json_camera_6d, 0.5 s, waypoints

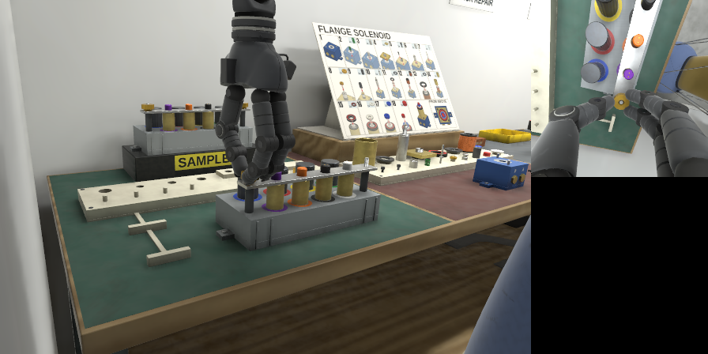R -25 -15 568, -5 96 28, 67 24 -70, 15, tips 0 -19 176, 15 19 177, -15 18 177. Base. Camera 268, 4 -96 -28
{"arm": {"position": [-0.025, -0.015, 0.568], "rotation": [0.742, -0.155, 0.653, 0.669, 0.236, -0.705], "gripper": 0.015, "thumb": [0.000, -0.019, 0.176], "index": [0.015, 0.019, 0.177], "middle": [-0.015, 0.018, 0.177]}, "base": [0.000, 0.000, 0.000]}

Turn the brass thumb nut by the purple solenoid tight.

{"arm": {"position": [-0.021, -0.016, 0.568], "rotation": [0.978, 0.095, -0.188, -0.206, 0.263, -0.943], "gripper": 0.001, "thumb": [0.000, -0.009, 0.172], "index": [0.015, 0.013, 0.175], "middle": [-0.015, 0.011, 0.174]}, "base": [0.000, 0.000, 0.000]}
